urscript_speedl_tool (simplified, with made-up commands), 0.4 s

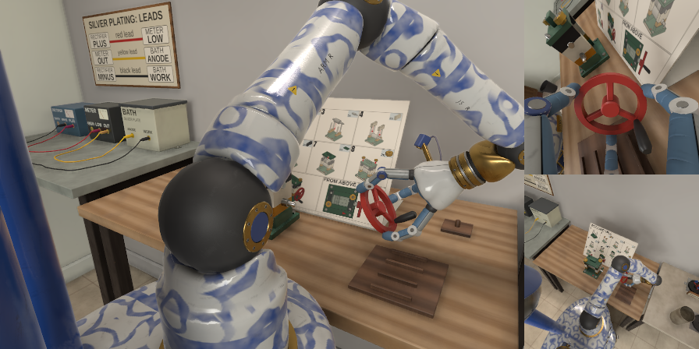R 224 293 609, -66 59 46, 68 73 2, 95, tips 0 -57 147, 47 27 146, -49 28 147. Base. Camera 383, -1 33 94, 100 4 0

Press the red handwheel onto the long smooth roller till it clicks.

speedl(in_tool([-0.001, -0.115, 0.144, 0.70, 0.21, 0.48]), a=5)
rq_move(110)
set_thumb([0.000, 0.000, 0.000])
set_index([0.000, 0.000, 0.000])
set_middle([0.000, 0.000, 0.000])
set_base([0.000, 0.000, 0.000])
